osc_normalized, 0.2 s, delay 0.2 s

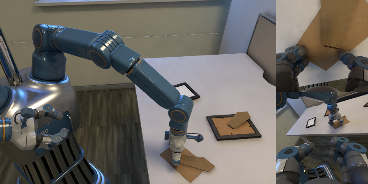R 404 -68 269, 29 87 -41, 79 -45 -41, 32, tips 0 -28 116, 15 27 117, -15 27 117. L 627 241 22, 2 0 -100, 53 -85 1, 63, tips 0 44 113, 15 -42 114, -14 -41 114. Camera 844 -246 712, -50 61 -61, 77 63 -1

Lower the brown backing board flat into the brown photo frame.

[0.000, 0.000, 0.000, 0.000, 0.000, 0.000, 0.44, 0.000, 0.000, 0.000, 0.000, 0.000, 0.000, 0.000, 0.000, 0.000, -0.031, 0.001, 0.002, 0.000, 0.000, 0.000, -0.14, 0.000, 0.000, 0.000, 0.000, 0.000, 0.000, 0.000, 0.000, 0.000]
